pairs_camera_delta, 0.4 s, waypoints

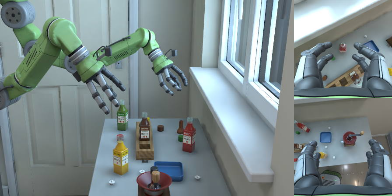R -99 1 1114, 61 76 22, -6 32 -95, 126, tips 18 -74 147, 18 74 147, -18 74 147, -18 -74 147. L 128 -42 1517, 56 82 -8, -51 27 -81, 54, tips 18 35 147, 18 -35 146, -18 -35 147, -18 35 147. Base. Camera 719, 1 -95 -32

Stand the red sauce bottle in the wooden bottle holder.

R: position x=-1 y=+92 z=+31 thumb thumb_x=+0 thumb_y=+0 thumb_z=+0 index index_x=+0 index_y=+0 index_z=+0 middle middle_x=+0 middle_y=+0 middle_z=+0 ring ring_x=+0 ring_y=+0 ring_z=+0 | L: position x=-1 y=+93 z=+31 grip=-1 index index_x=+0 index_y=+0 index_z=+1 middle middle_x=+0 middle_y=+0 middle_z=+0 ring ring_x=+0 ring_y=+0 ring_z=+0
